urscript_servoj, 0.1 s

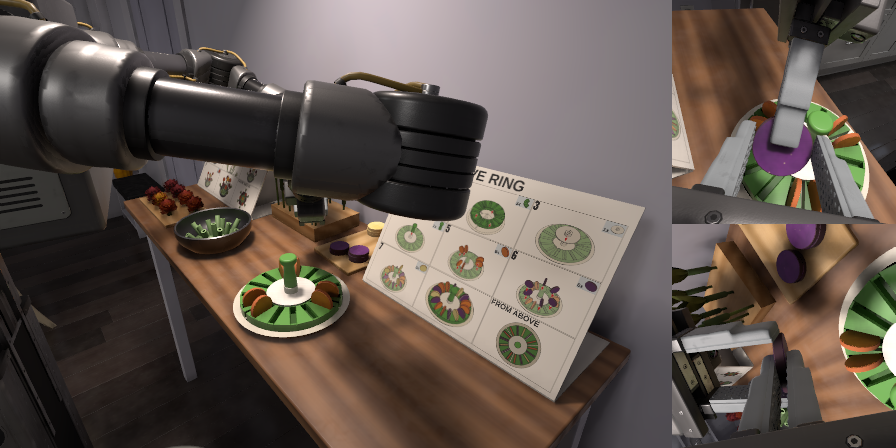R joints 79 29 -96 120 -38 -25 4, 466 9 172, 24 66 -71, -25 -66 -71, 7. L joints 82 32 -106 96 -26 32 -126, 471 26 170, -29 -81 -52, -94 34 0, 46. Torso joints 807. Base. Camera 206 -695 497, 37 83 -43, 91 -42 -4
servoj([1.3706, 0.5040, -1.6828, 2.0928, -0.6624, -0.4389, 0.0760]) # right
rq_move(239) # right
servoj([1.4233, 0.5539, -1.8458, 1.6755, -0.4601, 0.5562, -2.2077]) # left
rq_move(149) # left
set_torso([0.807])
set_base([0.000, 0.000, 0.0000])

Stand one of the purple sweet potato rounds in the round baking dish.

rq_move(116) # left
set_base([0.000, 0.000, -0.0004])
